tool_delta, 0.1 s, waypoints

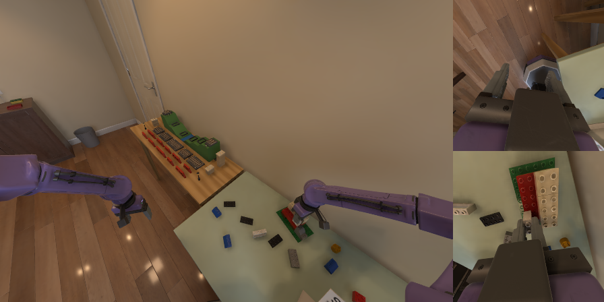R 324 675 317, 0 100 0, 91 0 41, 15. L -369 628 301, 0 100 0, 98 0 20, 73. Base. Camera 769, 0 65 76, 100 0 0

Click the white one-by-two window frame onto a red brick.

R501500506500500500486 L500500500 B500500500
